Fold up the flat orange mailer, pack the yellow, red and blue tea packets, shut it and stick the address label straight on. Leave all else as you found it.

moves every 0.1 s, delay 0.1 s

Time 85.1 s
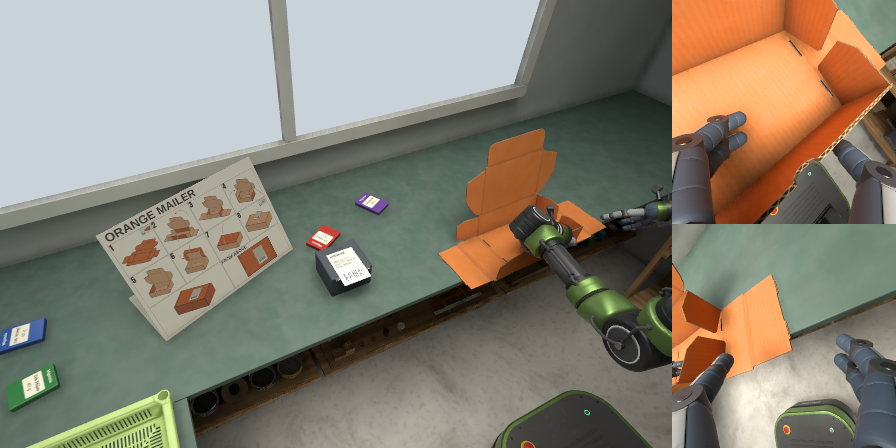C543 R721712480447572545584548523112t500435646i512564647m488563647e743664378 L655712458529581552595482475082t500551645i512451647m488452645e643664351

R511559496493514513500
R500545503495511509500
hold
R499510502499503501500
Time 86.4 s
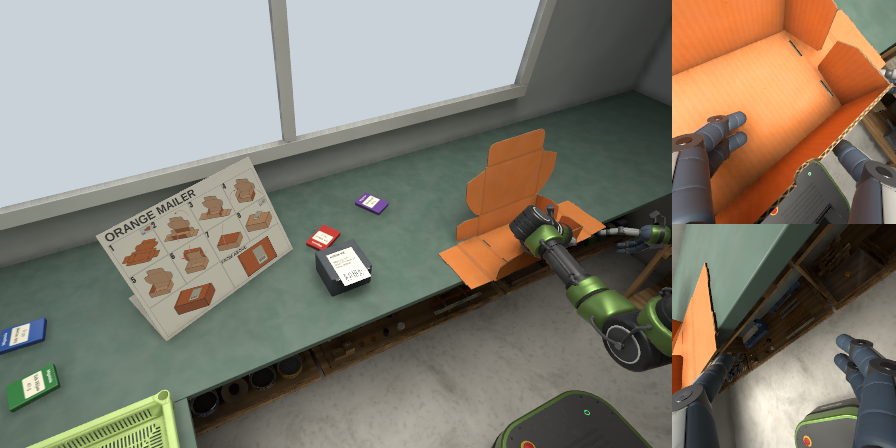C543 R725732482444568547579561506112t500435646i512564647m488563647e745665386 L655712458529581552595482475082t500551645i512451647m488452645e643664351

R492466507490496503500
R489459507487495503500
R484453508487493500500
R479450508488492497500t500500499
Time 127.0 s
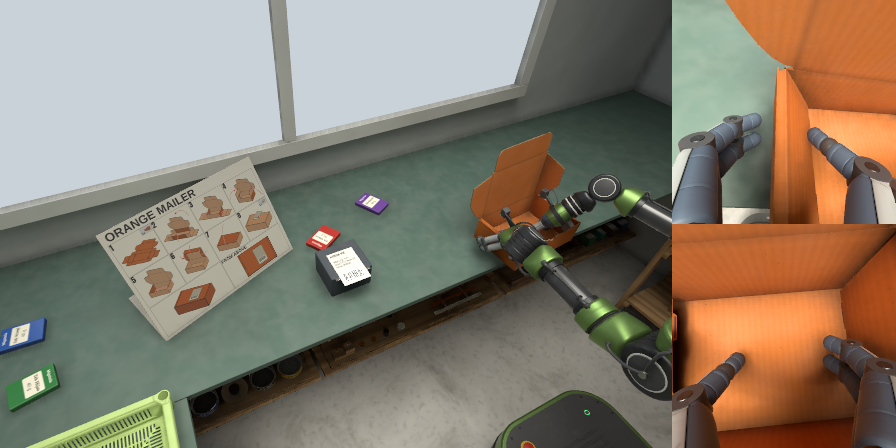C543 R653714475483590540587495550085t500448646i512550647m488551647e736663398 L616711462475572565589490545048t500533645i512468646m488468646e647665339

L500502499502496499500t500490498i500506499m500506499
L500502499502496499500t500490498i500506499m500506499
Rm500498500 L499501499501497500500t500490498i500507499m500507499
L499501500500498502500t500491498i500507499m500507499
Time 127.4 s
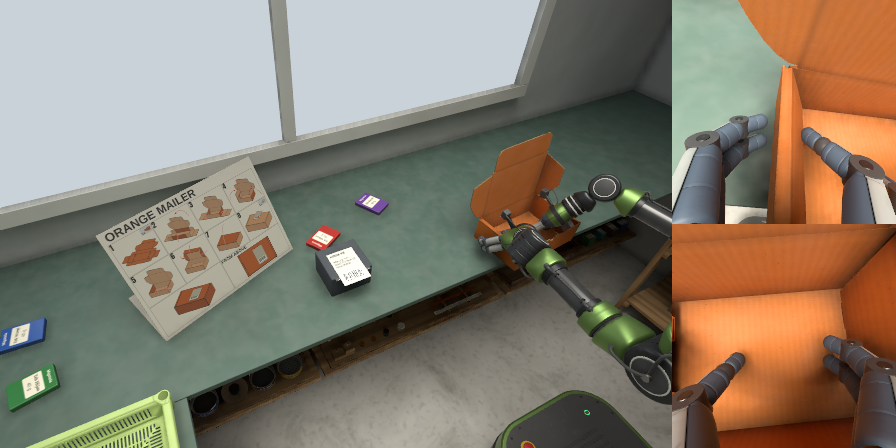C543 R653714475483590540587495550085t500448646i512550647m488551647e736663398 L616711462473570566587488548033t500526644i512475645m488475645e647664337

L499500500t500490498i500507499m500507499
L500499500499500503500t500490497i500506499m500506499
L500499500499500503500t500490497i500506499m500506499
Rt500501500m500498501 L499499500499500503500t500490497i500506499m500507499
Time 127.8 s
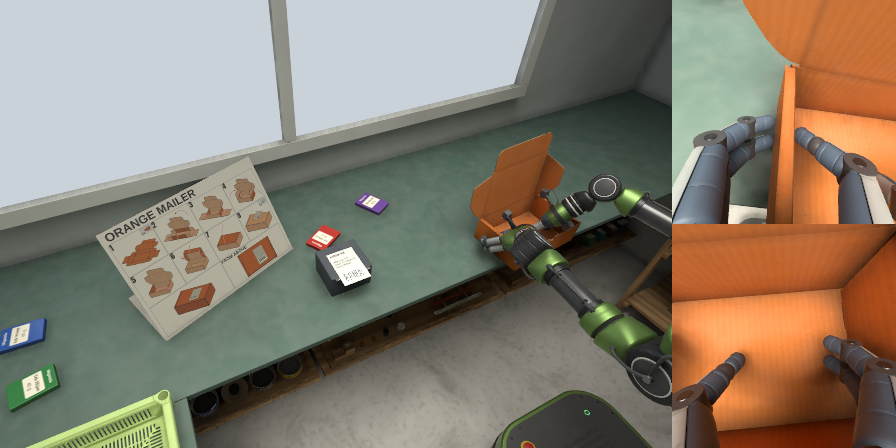C543 R653715475482590539587495550086t500448646i512550647m488551646e736664398 L616711462470570565586490550018t500518643i512483644m488483644e647664336

L499499500499500503500t500491498i500506499m500507499
L499499500499500503500t500490497i500507498m500508498
Lt500489496i500508498m500509497
L499499501t500487496i500509498m500510497
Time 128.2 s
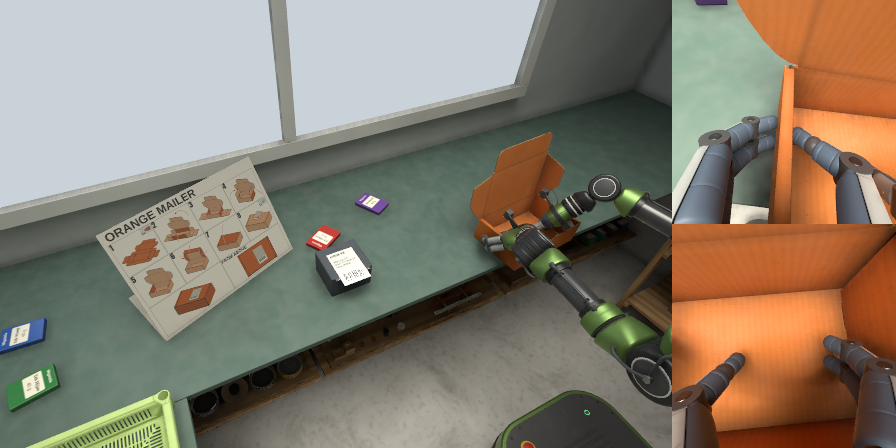C543 R653715475482590540587495550086t500448645i512550647m488551646e736664398 L616711461468569564586494550012t500515643i512486644m488485645e647664336

Rt500501501 Lt500487495i500509497m500511497
L499499500t500486494i500510496m500512496
Lt500485493i500512495m500513495
Lt500484493
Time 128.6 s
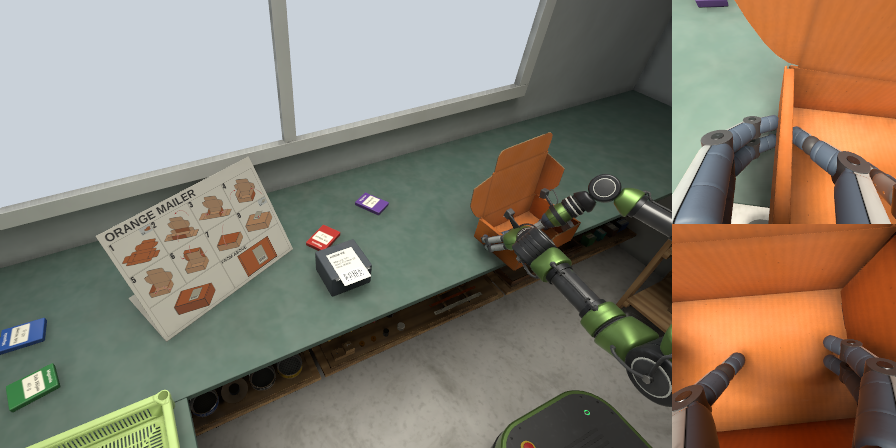C543 R653715475482590540587495550086t500448645i512550647m488551646e736664398 L616711461467569564586495550009t500513643i512487645m488487645e647664336

Li500512495m500514494
Rm500498502 L500498501t500486494i500513495m500515494
L500501500502500503500t500485493
L500503500504500506500t500484492i500514494m500516493
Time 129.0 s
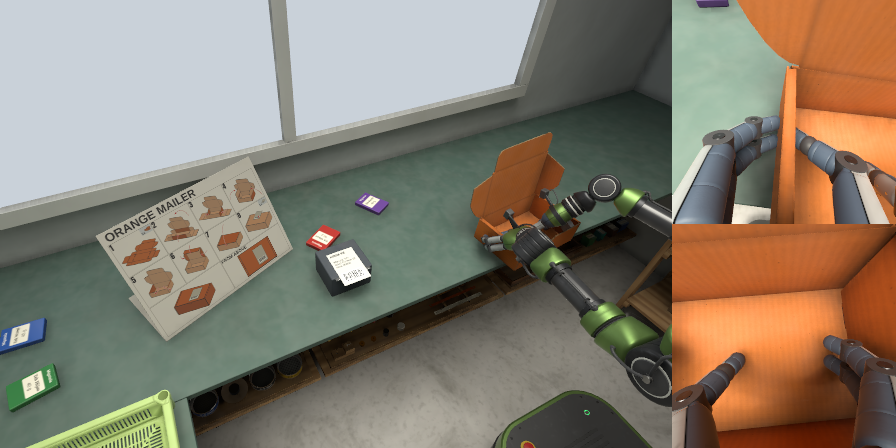C543 R653715475482590540587495550085t500448645i512550647m488551646e736664398 L616711461467569564586495550004t500510642i512489644m488488645e647664336

L501507500505500509500t500483492i500515494m500517493
L501509500505500510500
Rm500498501 L501511500505500510500t500482490i500517492m500517492
L500514500505500510500
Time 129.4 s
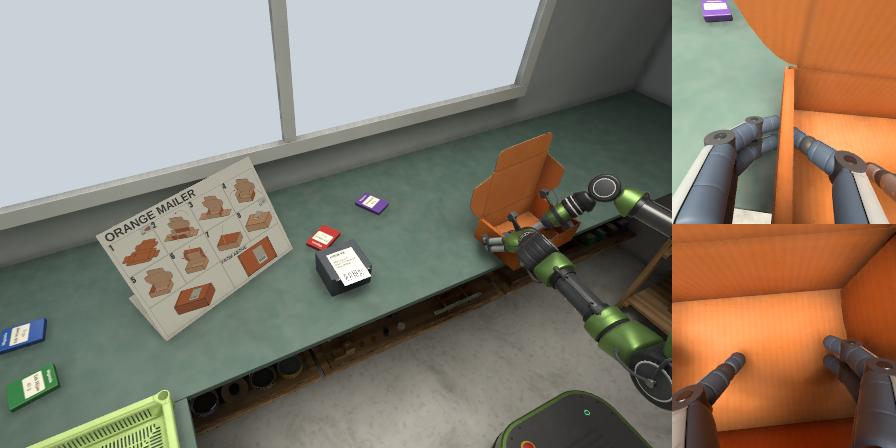C543 R653714475483590540587495550085t500448645i512550647m488551647e736663398 L616711461461563567587499550004t500510642i512489645m488489644e648664334

L500514500505500508500t500479489
hold
Rm500498500 L501514500t500477487i500518491m500517492
Rt500501501 L501514500
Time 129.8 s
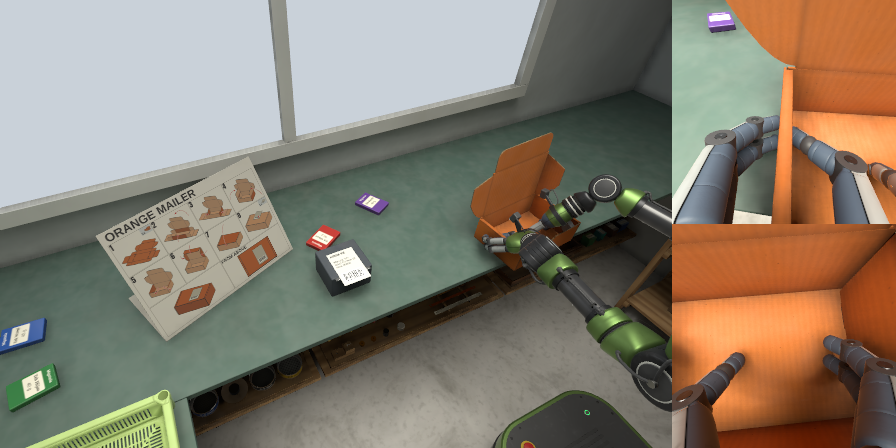C543 R653714475482590540587495550086t500448646i512550647m488551647e736663398 L616711461458561567587504550003t500510642i512490645m488490644e648664334

hold
hold
L501510501505500501500t500479488i500516492m500516493
L500507501503500498500t500490496i500508497m500507498
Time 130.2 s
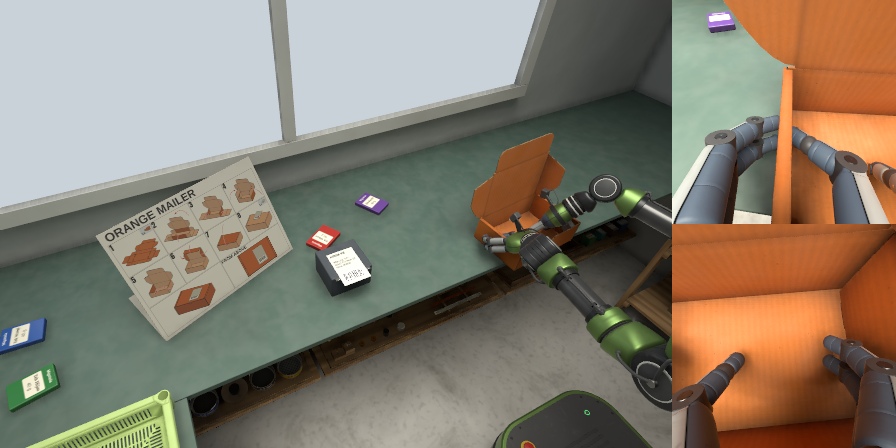C543 R653714475482590540587495550086t500447646i512550647m488550646e736663398 L616711461458561567587505550003t500510642i512490645m488491644e648664334

Rm500499501 L500504501501500496500t500501500i500499500m500499500
Rt500502500 L500500501499500495500t500502500i500498500m500499500
L499497501497500493500t500503500i500497500m500498500
L499491500496500492500t500503500i500497500m500497500
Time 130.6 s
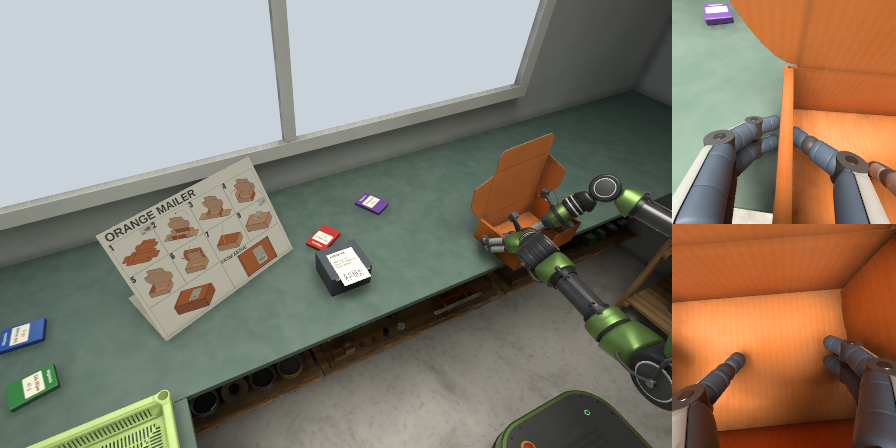C543 R653715475482590540587495550085t500448646i512550647m488551646e736664398 L616712461461564566587501550007t500512643i512488645m488489644e648664334

L501480495494500489500t500511501i500489501m500489501
L504470490493501487500t500521502i500482501m500481502
L506462486492501486500t500517502i500484501m500483502
Rt500501501 L502459486491501484500t500499502i500501501m500500502
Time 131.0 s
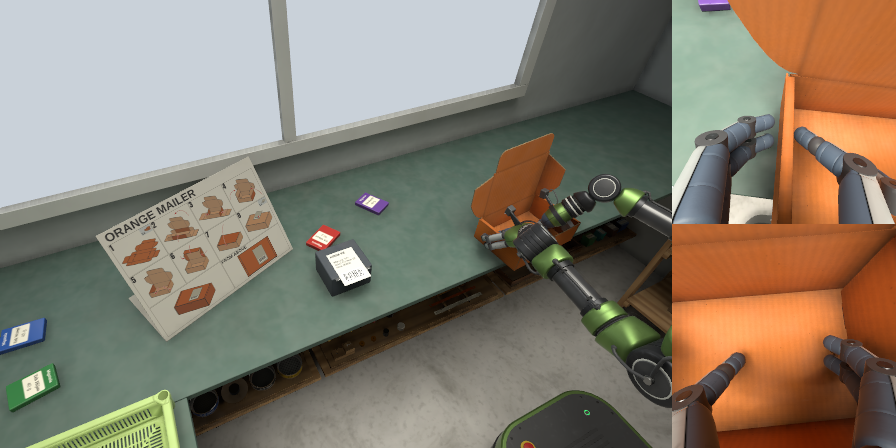C543 R653715475482590540587495550085t500448645i512550647m488551646e736664398 L616706460469572562587494550028t500523644i512478646m488479645e648664336

L482459488487500481500t500489499i500510499m500509499
L458461490483500478500t500498500i500502500m500503500
L439461493481500476500t500499500i500501500m500501500
L429461495480500476500t500489497i500507498m500508498
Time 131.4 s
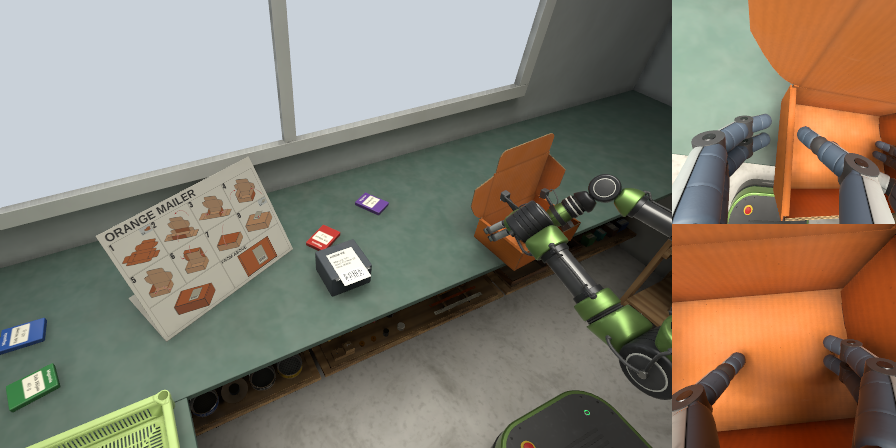C543 R653715475482590540587495550086t500448645i512550647m488551646e736664398 L613693455486584553585482550028t500523645i512478646m488478646e645665342

Rm500498501 L426459499481500477500t500498500i500502500m500502500
L427459505481500477500t500494499i500505499m500506499
L432458516482500478500t500504502i500498501m500497501
L440460528483500479500i500498501
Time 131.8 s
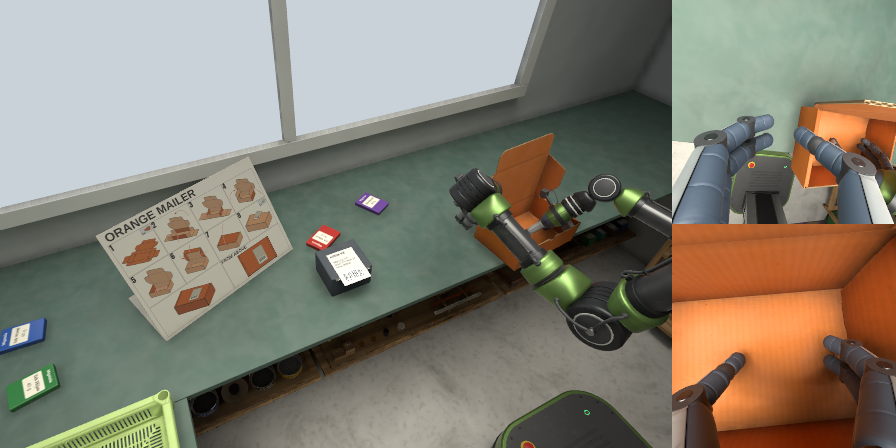C543 R653715475482590540587495550085t500448646i512550647m488551646e736664398 L591681454510593534578471555022t500520644i512481646m488481646e625659364

L461468546484500480500
L485479559484500480500
L514495563485500480500
Rm500497502 L536509556486500481500
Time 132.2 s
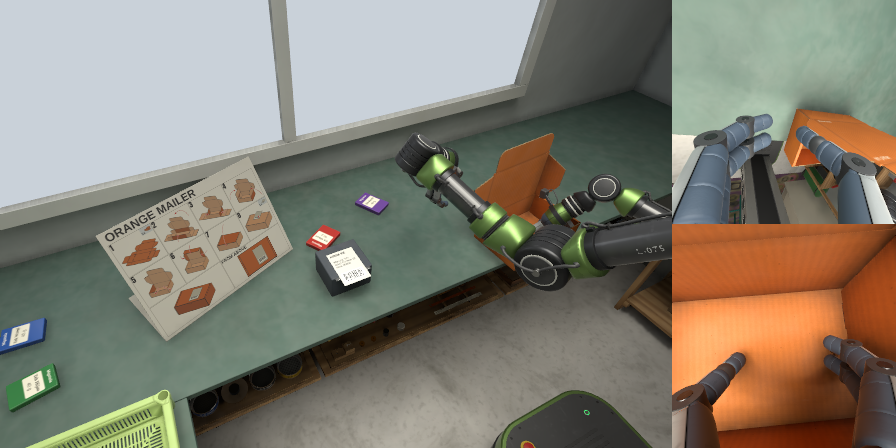C543 R653715475482590539587495550085t500449646i512550647m488552646e736664398 L576670466534593516570464561026t500522646i512479646m488479646e603641385

Rt500500501 L546521536488500483500
L546526517490500485500
Rm500496501 L537525504492500489500
L528519498495500492500
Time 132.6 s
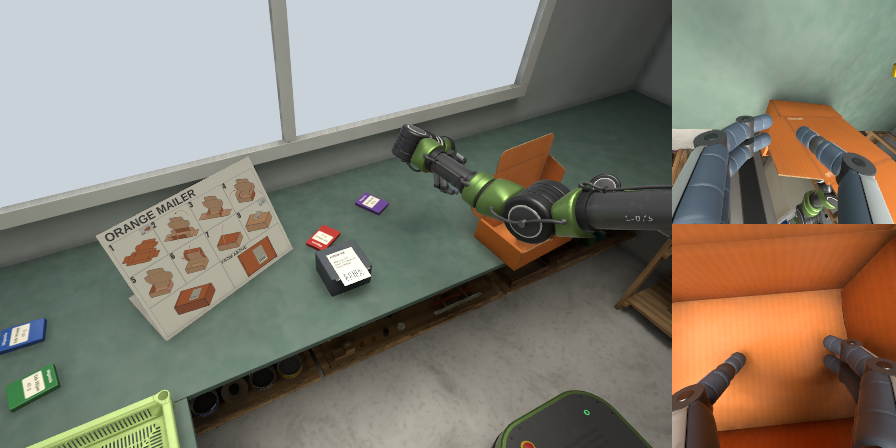C543 R653714475483590539587495550085t500448646i512550647m488551647e736664398 L588674480553585503563459567026t500522646i512479646m488479646e600628399

L521512488499497494500
L517506478503494494500
L515503469506490493500
L514503464508487492500
